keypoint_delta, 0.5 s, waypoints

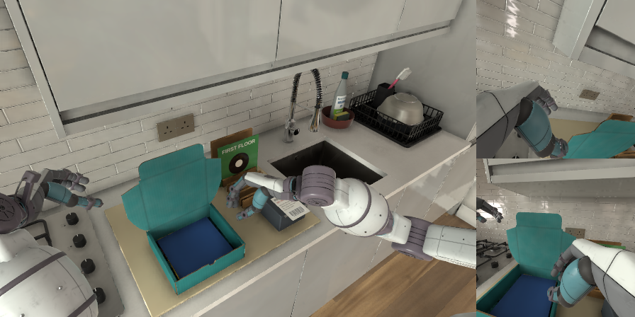R 9 658 631, -56 82 -11, -51 -24 83, 23, tips 21 36 153, 30 80 155, 6 80 155. L -363 539 565, 57 64 51, 66 0 -75, 70, tips 21 -13 154, 30 -103 155, 6 -104 155. Camera 837, 1 60 80, 100 -2 0

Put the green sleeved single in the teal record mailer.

R550480623478483496492490476t501510497i500492498m500496498 L500500500t500500500i500500500m500500500
